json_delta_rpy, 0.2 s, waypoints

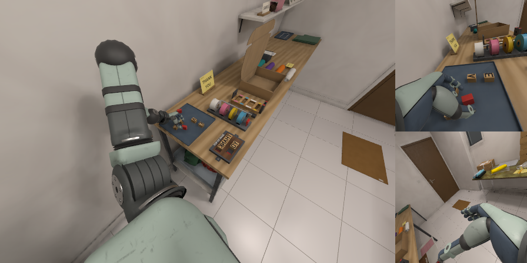R 460 -226 385, 68 66 -33, 61 -75 -24, 81, tips 13 -10 103, 18 89 104, 3 90 105, -11 90 102. L 358 493 63, 36 -41 -84, -74 -68 1, 25, tips 12 -13 104, 13 -66 105, 5 -37 62, -8 -34 55. Base. Head 49 51. Camera 102 58 621, 40 47 -78, 76 -65 0

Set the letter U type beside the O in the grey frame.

{"right": {"position": {"x": -0.2, "y": 0.6, "z": 0.3}, "rotation": {"roll": 0.0, "pitch": -0.1, "yaw": 0.0}}, "left": {"position": {"x": -19.0, "y": 41.7, "z": -0.6}, "rotation": {"roll": -0.4, "pitch": -0.3, "yaw": -9.0}, "thumb": {"thumb_x": -0.2, "thumb_y": 0.2, "thumb_z": 0.0}, "index": {"index_x": 0.0, "index_y": 0.2, "index_z": 0.0}, "middle": {"middle_x": 0.0, "middle_y": -0.1, "middle_z": -1.0}, "ring": {"ring_x": 0.0, "ring_y": 0.0, "ring_z": -0.2}}, "base": {"forward": 0.1, "left": -0.1, "turn_left": 0.0}, "head": {"pan": -0.5, "tilt": -0.1}}
